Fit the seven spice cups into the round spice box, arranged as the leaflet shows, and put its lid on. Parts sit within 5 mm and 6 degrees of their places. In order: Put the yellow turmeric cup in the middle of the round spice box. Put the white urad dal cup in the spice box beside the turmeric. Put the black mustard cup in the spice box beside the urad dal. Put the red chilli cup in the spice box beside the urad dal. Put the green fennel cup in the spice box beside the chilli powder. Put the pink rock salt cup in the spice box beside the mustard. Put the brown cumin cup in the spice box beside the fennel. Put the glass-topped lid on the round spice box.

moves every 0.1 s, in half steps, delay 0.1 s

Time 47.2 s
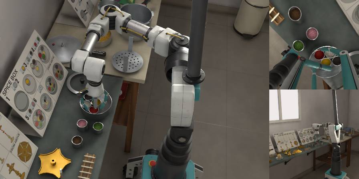C549 R481851516499600499480501598072t500553655i531518700m467519699e493782604

R538504401503458499500
R534510420500462500500
R522508450500474500500
hold
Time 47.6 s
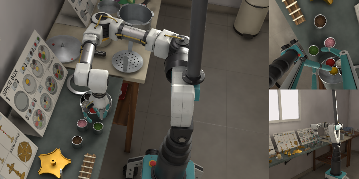C549 R487850500500600501457499590072t500553655i531518700m467519699e484782588

hold
hold
R500514496
R500528493
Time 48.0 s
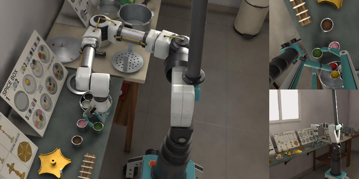C549 R488851498500600500451500587072t500553655i531518700m467519699e483782585

R501536491
R502530494
R502518497
hold
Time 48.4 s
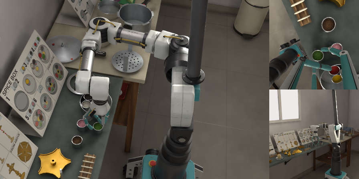C549 R488856497500600500452500587072t500553655i531518700m467519699e483785585

hold
hold
hold
Ri494497500m508495500
hold
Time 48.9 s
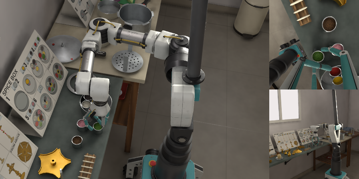C549 R488857497500600500452500587072t500553655i531518700m467519699e483786585

Ri495497500m507496500
Ri494497500m507497500
Ri490496499m511496499
Ri487495498m513497498
Ri486496497m515497497
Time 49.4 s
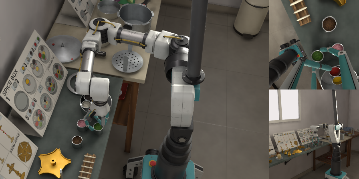C549 R488857497500600500452500587065t500553655i528514700m472514700e483786585

Ri485498497m515499497
Ri485500497m516500497
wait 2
R503476499
R503452499500498500500
R503430499500484500500
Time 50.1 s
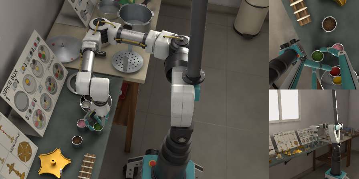C549 R488857497500600500452500587065t500553655i528515700m473516700e483786585

R506422506500470500500
R511434531502458501500
R516452557502454501500
R522474582503452499500e538484583
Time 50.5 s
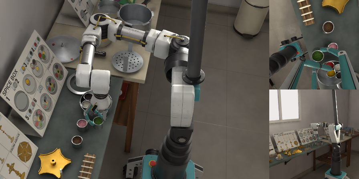C549 R488845498499600500440500580065t500553655i528515700m473516700e483779586

R521488594503452499500
R524498598502450501500
R522504597502452501500
R521508584502454501500
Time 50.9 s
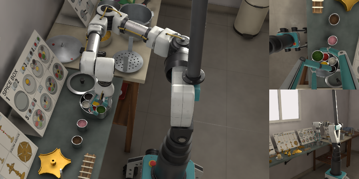C549 R492842513499600501420499560065t500553655i528515700m473516700e490778601

R515508566503460502500
R510504540503472499500
R505500518503486499500
hold
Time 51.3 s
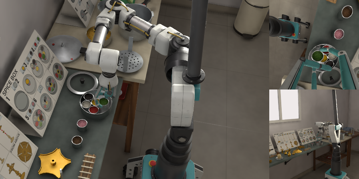C549 R494844526497600501408497540065t500553655i528515700m473516700e499779613

hold
hold
hold
hold
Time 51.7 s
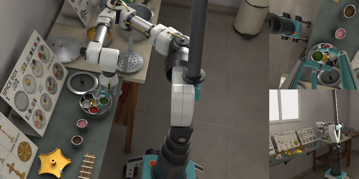C549 R494844527498600501407498538065t500553655i528515700m473516700e499779613

R503504499
R503508499501500503500
R506512499
R504512498
R504512498
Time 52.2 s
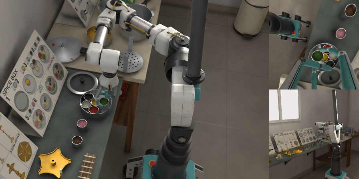C549 R495845527497600502407497538065t500553655i528515700m473516700e500780613

R502512497498500499500
R501512498
R498512499498500496500
R498512499
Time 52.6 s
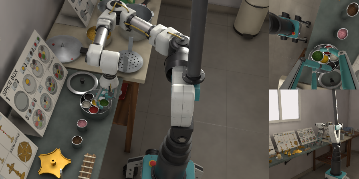C549 R495848527498600501407498538065t500553655i528515700m473516700e500781614

R498512499
R501512498
R502512497
R502514497
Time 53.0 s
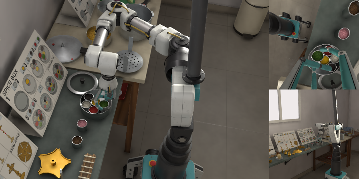C549 R494850527499600500407499538065t500553655i528515700m473516700e501783614

R500514496
R500512496
R502512497
R501512498
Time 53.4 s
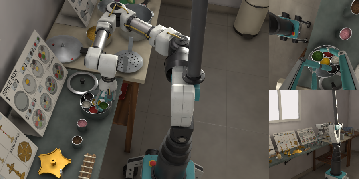C549 R494853526499600500407499538065t500553655i528515700m473516700e501784614

R501512498
R501512498
R501512498
R501510498
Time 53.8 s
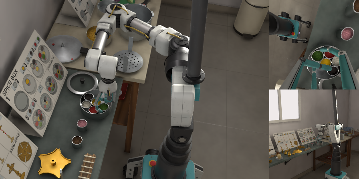C549 R494855526499600500407499538065t500553655i528515700m473516700e501786614

hold
hold
R501498498
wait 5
R502498497i503502500m495503500
Ri504503500m491505500
Ri506503500m490506500
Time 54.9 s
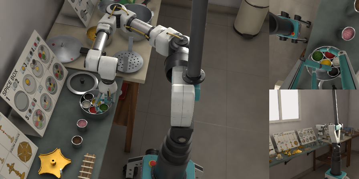C549 R494856526499600500407499538066t500553655i529515700m472516700e501786614

Ri503502500m495503500
Ri500500499m501499500
Ri498500499m504498499
hold
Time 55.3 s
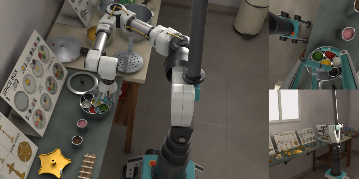C549 R494856526499600500407499538075t500553655i533518700m464521700e501786614

hold
hold
R503482499
R500464496500502500500
R492456486502512504500
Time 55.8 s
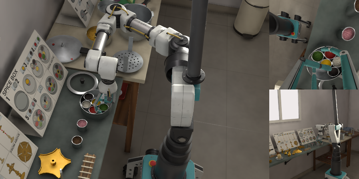C549 R494856526499600500407499538072t500553655i531518699m467519699e501786614

R480462471504524509500
R467478455507534511500
R455488443507538511500
R452496437509538513500
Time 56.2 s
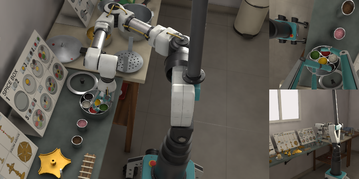C549 R491850523495600502412495547072t500553655i531518699m467519699e497783609

R449500435509538513500
R446502435510538514500
R446502435509538513500
R446504435510538511500e462480410
